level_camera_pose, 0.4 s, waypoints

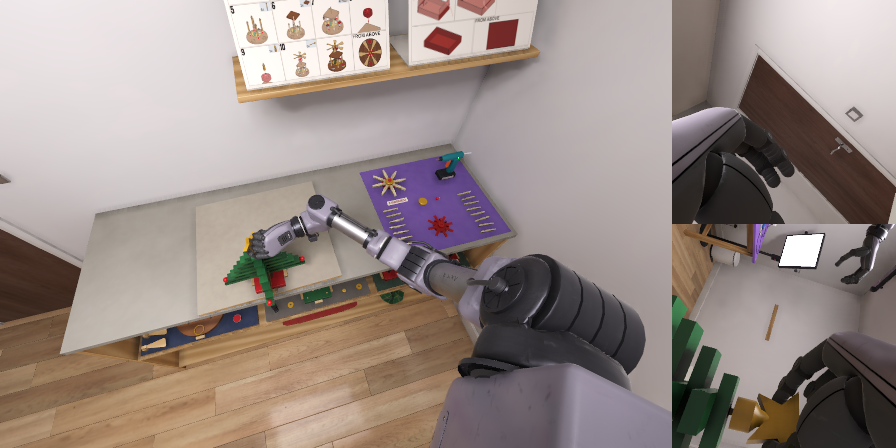R -252 705 377, -93 30 22, -29 -20 -94, 16, tips 14 25 124, 22 68 125, 5 45 63, -12 43 56, -28 40 51. L -422 549 -168, -64 72 27, 57 67 -47, 42, tips 15 -18 124, 23 -76 125, 5 -75 125, -13 -76 122, -34 -76 109. Base. Head -60 58. Camera 994, 0 84 54, 100 0 0
R437676344407530522471480406016t500500500i500500500m500500500r500500500l500500500 L394637208436572527557567453042t500500500i500500500m500500500r500500500l500500500 B500500500 E500500

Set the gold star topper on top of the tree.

R437676344407530522471480406032t501489500i501511500m500498508r500497508l501498506 Lm500501500
